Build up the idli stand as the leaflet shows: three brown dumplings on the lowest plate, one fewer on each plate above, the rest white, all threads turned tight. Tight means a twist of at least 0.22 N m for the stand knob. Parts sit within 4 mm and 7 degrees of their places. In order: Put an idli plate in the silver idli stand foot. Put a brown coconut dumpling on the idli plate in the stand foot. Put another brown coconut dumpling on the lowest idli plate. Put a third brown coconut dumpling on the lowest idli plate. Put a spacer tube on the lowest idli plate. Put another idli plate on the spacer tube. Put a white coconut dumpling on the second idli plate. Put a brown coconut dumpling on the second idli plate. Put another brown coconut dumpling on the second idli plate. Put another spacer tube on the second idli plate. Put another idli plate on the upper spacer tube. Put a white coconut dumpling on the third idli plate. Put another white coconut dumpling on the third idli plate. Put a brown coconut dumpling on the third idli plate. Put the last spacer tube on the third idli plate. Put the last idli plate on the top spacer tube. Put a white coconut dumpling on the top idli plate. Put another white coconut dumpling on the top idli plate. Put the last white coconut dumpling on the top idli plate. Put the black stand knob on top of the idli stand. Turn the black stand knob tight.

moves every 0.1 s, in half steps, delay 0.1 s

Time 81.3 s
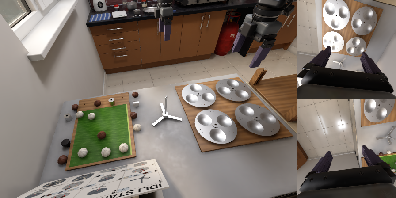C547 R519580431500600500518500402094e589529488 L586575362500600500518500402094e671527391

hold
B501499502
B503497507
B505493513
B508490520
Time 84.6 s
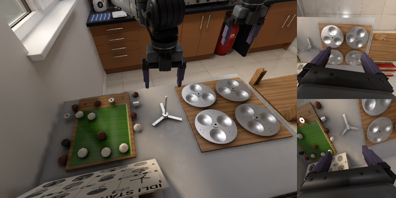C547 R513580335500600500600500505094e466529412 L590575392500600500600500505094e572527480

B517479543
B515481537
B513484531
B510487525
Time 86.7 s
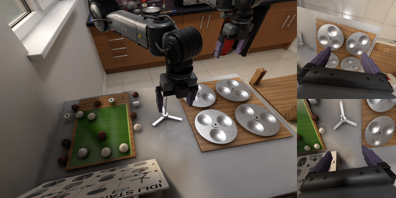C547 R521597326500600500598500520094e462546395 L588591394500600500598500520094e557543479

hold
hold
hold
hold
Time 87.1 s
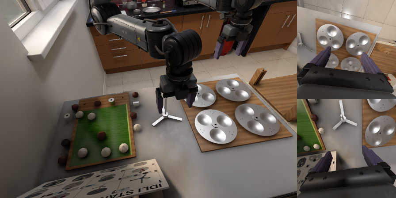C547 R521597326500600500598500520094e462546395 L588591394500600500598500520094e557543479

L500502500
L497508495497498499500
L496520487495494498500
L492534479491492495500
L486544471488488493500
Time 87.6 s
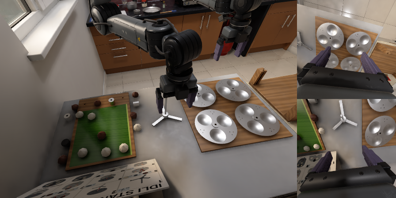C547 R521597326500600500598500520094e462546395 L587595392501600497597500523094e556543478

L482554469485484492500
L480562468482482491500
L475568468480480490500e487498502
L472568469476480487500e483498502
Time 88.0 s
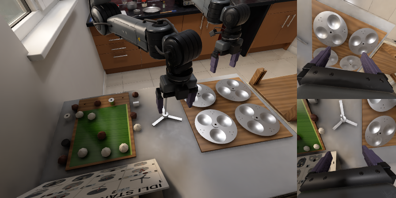C547 R521597326500600500598500520094e462546395 L583607385509599486593497535094e556543479

L469566473473480486500e487498506
L468562480473482486500e493496508
L464556486473484486500e492496506
L463548492473486486500e492496506
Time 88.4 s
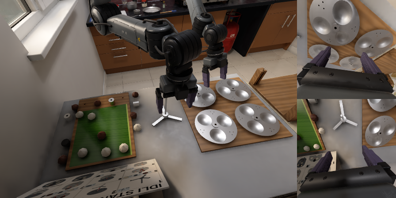C547 R521597326500600500598500520094e462546395 L577622380522593470587496549094e554542480

L464538500473488486500e494496505
L468530502474492488500e495496507
L471522505478494491500e495496504
L474514506482496491500e497498504
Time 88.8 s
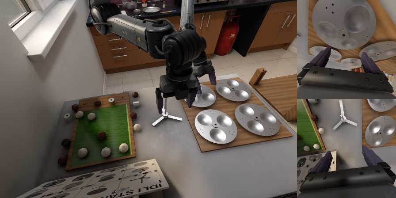C547 R521597326500600500598500520094e462546395 L569630380533583455582498557094e553542481

L478508504486498494500e497498504
L486504503489500496500e499500503
L494502501
hold
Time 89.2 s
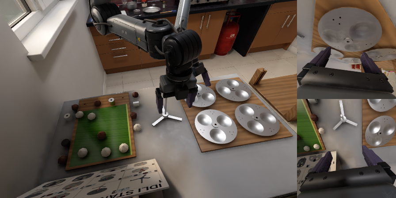C547 R521597326500600500598500520094e462546395 L565632381537577448581500558094e553541482

hold
L500500500500500500460
L500500500500500500460
L500500500500500500460
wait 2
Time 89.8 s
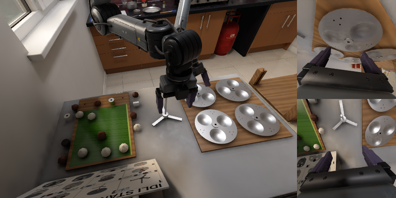C547 R521597326500600500598500520094e462546395 L565632381537577448581500558088e553541481

L500500500500500500464
hold
hold
hold
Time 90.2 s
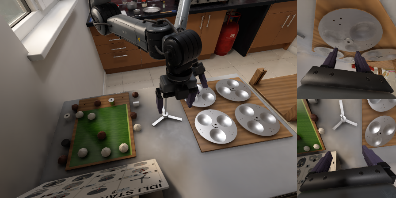C547 R521597326500600500598500520094e462546395 L565632381537577448581500558045e553541481

hold
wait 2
R492504511500504500460 L500506500
R483508524500512500500 L500514500
R467518547500522500500 L499524503
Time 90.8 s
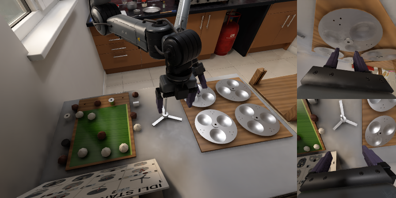C547 R520598328500600500598500518094e460547397 L565632380537577448581500558045e553542481

R453526568500532500500 L501530502
R443532584500538500500 L499526503
R437534589500540500500 L498518501500500500471
R436534592501542502500 L500510500
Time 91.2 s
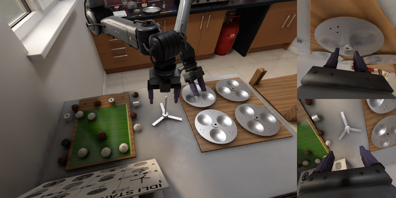C547 R509603343500600499600500493066e446551412 L565638381537577448581500558045e552543478

R436534592501542502500
R436534592502542499500
R436534592502544499500
R436534592500544500500
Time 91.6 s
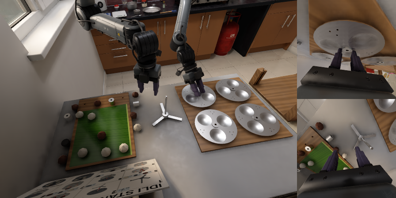C547 R494611364500600500592500461054e430550429 L565639381537577448581500558029e553543478

R436536592500542500500
R438546588500540500500
R446556580501536502500
R461570557501526502500
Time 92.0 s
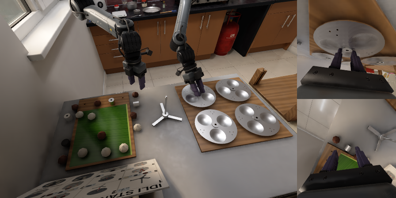C547 R480620383501600500575500433054e424543449 L565639381537577448581500558029e553543478

R475576535498516501500 L500498500
R489560519498508501500 L502490499
R495538507500504500500 L500478500
R499518498 L499456498
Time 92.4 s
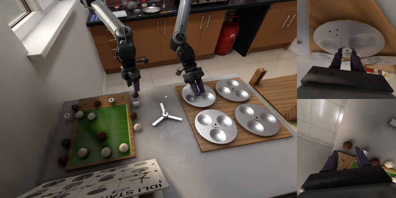C547 R476634391500600500567500425054e432541458 L565637381537577448581500558029e553543479

R500506500 L496436497500502500500
L490418494500504500500
L485406487500508500500
L475404481499514498500
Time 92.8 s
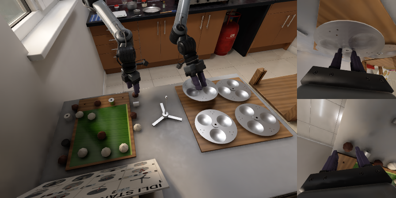C547 R475636390500600500566500425054e433541458 L563622380536577447583500556029e552539486

L464410475499520498500
L449420465500526500500
L435432454500534500500e511508490
L421452447498542501500
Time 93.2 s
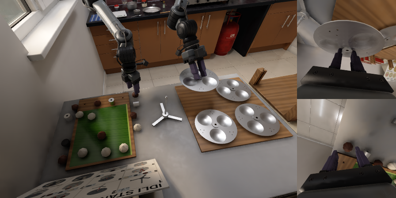C547 R475636390500600500566500425054e433541458 L554603374526577442591500541029e553538487

L414468442498546501500
L409482442500548500500
R500500500 L407490441500550500500
L408494443500550500500
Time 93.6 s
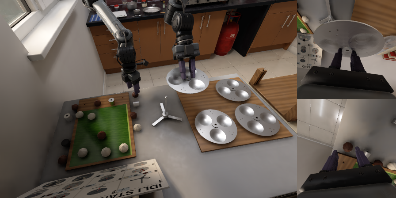C547 R475636390500600500566500425054e433541458 L535597361504577436600500506029e556544478

L414498446500548500500
L430514456501538502500
L450530471501528502500
L473532486
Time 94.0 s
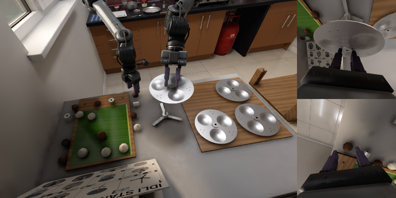C547 R475636390500600500566500425054e433541458 L518598350484577438597500474029e557548467

L491526495501504502500
L498514501
hold
L503502501500500500500
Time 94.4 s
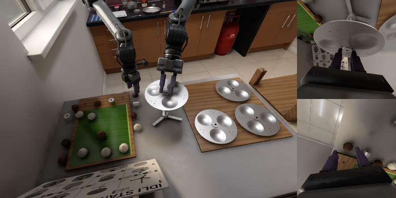C547 R475636390500600500566500425054e433541458 L515602349481577439595500470029e557548466

hold
L500500500
hold
hold
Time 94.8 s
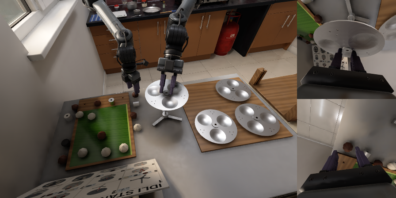C547 R475636390500600500566500425054e433541458 L515603349481577439595500470029e557548466

hold
L500506500
L500512500
L502512499
L502512499
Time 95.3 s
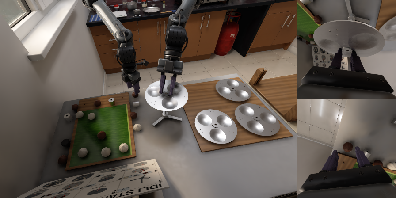C547 R475636390500600500566500425054e433541458 L515604349481577439595500470029e557548466

L500514500
L500516500
L505512497
L508506498
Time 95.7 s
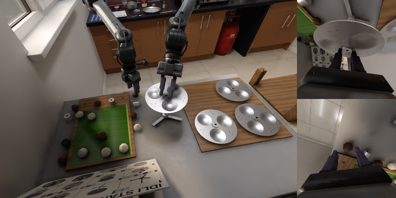C547 R475636391500600500566500425054e433541458 L516608349481577439595500470029e557548465

L498506501
L487506504
L495504503
L508504498500498500500
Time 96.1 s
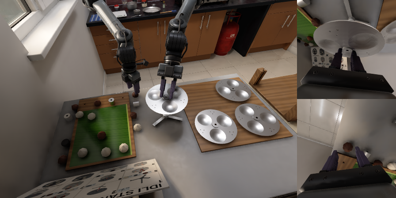C547 R475636390500600500566500425054e433541458 L515609349481577439595500470029e557548465

L508506498
L498506501
hold
hold
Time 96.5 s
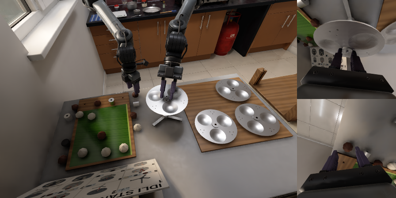C547 R475636390500600500566500425054e433541458 L516610349482577439596500471029e557548465

hold
R502506499 L498508501
R504516498 L498522501
R505530497 L500540500
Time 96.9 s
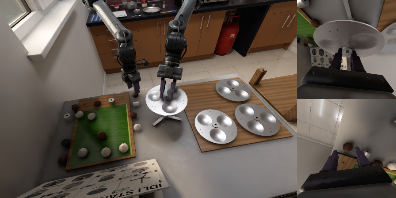C547 R476637390500600500566500425054e434541457 L515612349482577439596500471029e557548464

R505538496 L500558500
R503532496 L500570500
R502520499500500500477 L500574500
R500510500 L500568500
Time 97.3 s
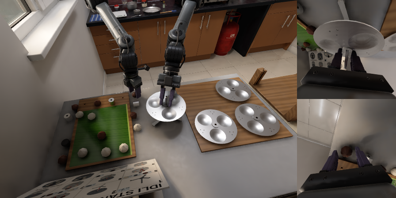C547 R477644390500600500566500425054e438543455 L515625349481577439596500471029e556549460

L500556500
L500538500
L501524502500500500513
hold
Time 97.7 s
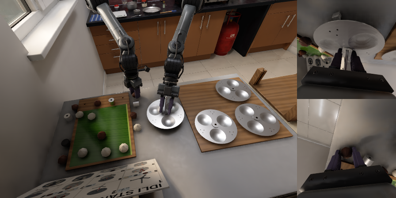C547 R477645390500600500566500425035e438543455 L515636349481577439596500471029e555550456

hold
L500500500
hold
hold
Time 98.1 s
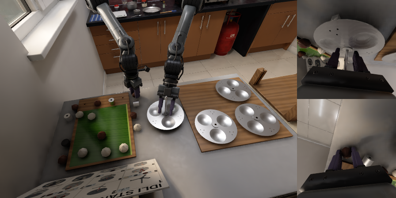C547 R477645390500600500566500425033e438543455 L515637349481577439596500471042e555550455

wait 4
R500498500
R500488500
R499472498500498500500 L501498502
R497444490500496500500 L503492510
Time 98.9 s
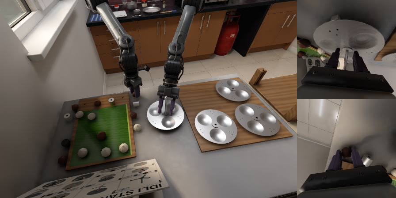C547 R477642390500600500567500426032e437542456 L516637349481577439596500471042e555550456

R496424478500490500500 L506484522
R493428450500478500500 L515472540
R489442418500464500500 L526462549504500498500
R491466395500454500500 L551468531512496497500
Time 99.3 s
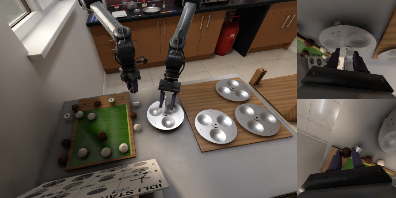C547 R475627379500600500578500438032e430544450 L519631357482578440596500471042e559548466

R493488385501448502500 L572480502522492494500
R506498384500442500500 L588496470530490492500
R519500388500438500500 L594508452536490491503
R544500403500434500500 L597512444538490491500
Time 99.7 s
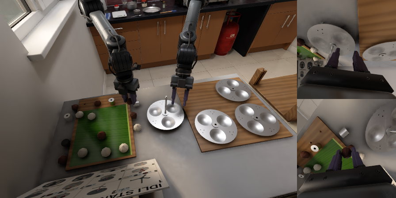C547 R476625354500600500597500477032e437550433 L537630353490589456597500478042e562550460

R567500418500434500500 L596512446536488491500
R592502446500436500500 L597514448537488493500
R607500468499442498500 L595512449538488495500
R612500483499446498500 L584508453536490496500
